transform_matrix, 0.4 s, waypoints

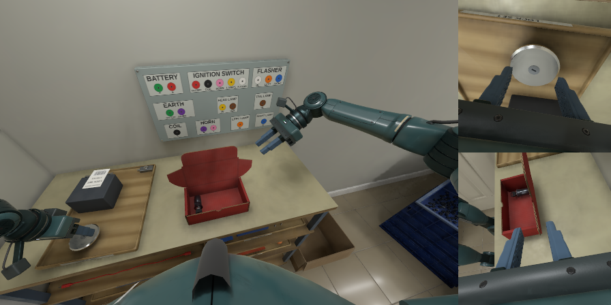R 525 -150 208, -13 75 -64, 99 17 0, 34. L 339 435 59, 26 -1 -97, 1 100 0, 64. Base. Camera 113 -6 554, 75 -6 -66, -7 -100 0
right matrix: -0.106 0.986 -0.129 0.525 0.636 0.167 0.754 -0.150 0.765 -0.002 -0.644 0.208; gripper: 0.034
left matrix: -0.967 0.009 0.256 0.339 0.008 1.000 -0.006 0.435 -0.256 -0.004 -0.967 0.059; gripper: 0.064
base: 0.000 0.000 0.000

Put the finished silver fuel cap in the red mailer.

right matrix: -0.106 0.986 -0.129 0.525 0.635 0.167 0.754 -0.150 0.765 -0.002 -0.644 0.208
left matrix: -0.966 0.007 0.259 0.339 0.007 1.000 -0.004 0.435 -0.259 -0.002 -0.966 0.027; gripper: 0.098
